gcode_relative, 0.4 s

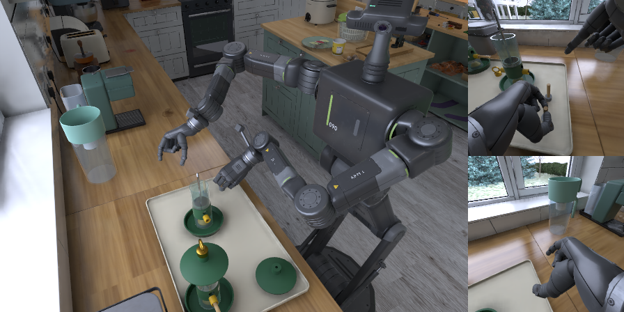R 536 -317 149, 44 38 -81, 65 -76 0, 47, tips 15 4 124, 15 89 125, 6 44 74, -10 41 66, -21 39 60. L 392 -235 54, 21 -53 -82, -93 -36 0, 1, tips 17 -34 107, 19 -55 109, 7 -43 74, -10 -40 66, -22 -39 59. Base. Camera 757 575 860, -36 -69 -62, -87 49 -3

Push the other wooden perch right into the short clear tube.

T1 G91 G1 X0.0 Y0.0 Z0.0 A0.0 B0.0 C0.0 S47.8
T2 G91 G1 X0.0 Y0.0 Z0.0 A0.0 B0.0 C0.0 S0.0
T2 M100 (thumb) 0.8 -3.8 -1.0
T2 M100 (index) 0.9 3.6 -1.3
T2 M100 (middle) -0.4 -0.1 -4.6
T2 M100 (ring) 0.0 0.0 -4.3
T2 M100 (little) 0.4 -0.1 -3.6
